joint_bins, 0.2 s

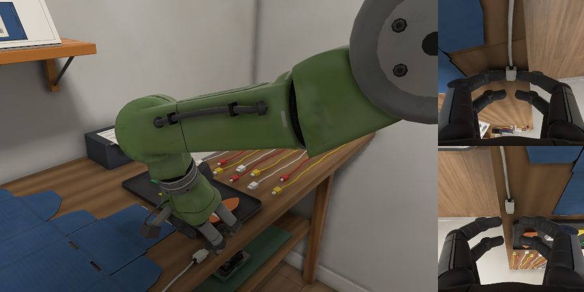R joints -6 -35 75 32 2 -90 38, 400 -268 36, 1 -41 -91, 100 3 0, 24, tips 18 -20 131, 18 20 131, -18 20 131, -18 -20 131. L joints -10 -33 64 39 -2 -83 28, 404 245 6, 10 40 -91, -97 24 0, 15, tips 18 15 130, 18 -16 130, -18 -15 130, -18 15 130. Torso joints 832. Base. Camera 78 71 416, 61 -68 -41, -74 -67 1

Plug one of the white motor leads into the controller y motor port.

128 128 128 128 128 128 128 50 128 128 128 128 128 128 128 128 128 128 128 128 128 128 128 128 128 128 128 18 128 127 128 128 130 128 128 130 128 128 126 128 128 128 128 128
